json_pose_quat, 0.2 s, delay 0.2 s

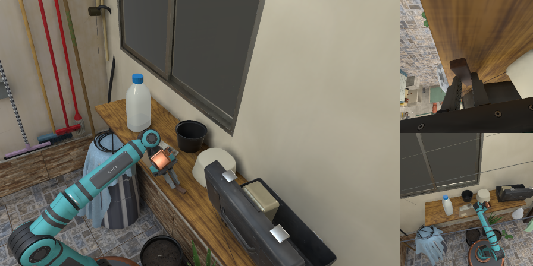R 235 -317 1239, -35 -61 -71, 87 -50 0, 19. Camera -569 -416 2133, 80 2 -60, 11 -99 11
{"arm": {"position": [0.235, -0.317, 1.239], "rotation": [0.192, 0.800, 0.463, -0.330], "gripper": 0.019}}

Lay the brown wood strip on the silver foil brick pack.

{"arm": {"position": [0.234, -0.340, 1.284], "rotation": [0.188, 0.802, 0.457, -0.337], "gripper": 0.000}}
